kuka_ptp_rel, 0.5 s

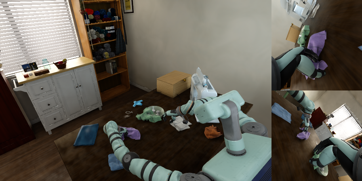R joints 100 55 -54 124 80 -98 86, 564 -33 167, 28 1 -96, 82 51 24, 23, tips 12 21 104, 18 57 105, 4 57 105. L joints 90 44 -42 38 122 -85 -56, 763 234 19, 24 4 -97, -17 99 0, 40, tips 13 -13 104, 18 -65 105, 3 -65 105. Torso joints 77. Base. Camera -24 540 845, 76 -44 -47, -54 -84 -8

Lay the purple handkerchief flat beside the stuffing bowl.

R: GRIP(23.0)
L: PTP_REL {A1 1.38, A2 -1.75, A3 0.22, A4 -4.43, A5 0.03, A6 -0.48, A7 -2.25}
L: GRIP(39.7)
